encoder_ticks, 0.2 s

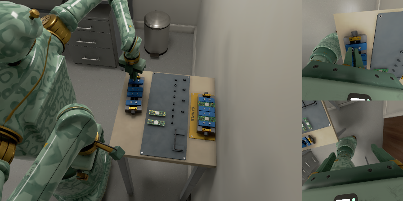R joints 136 54 -96 125 -99 120 -148, 348 -212 1155, 0 0 -100, 0 -100 0, 110. L joints 120 66 -129 133 108 -83 163, 357 284 916, 0 0 -100, 96 -28 0, 7. Torso joints 308. Base. Camera 525 -419 1804, -6 55 -83, 99 13 1
3592,2658,961,3473,926,3414,361,110,3416,2795,580,3558,3273,1102,3897,7,308,0,0,2048

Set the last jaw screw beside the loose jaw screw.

3592,2658,961,3474,926,3414,361,110,3409,2801,580,3557,3263,1111,3894,0,308,0,0,2048
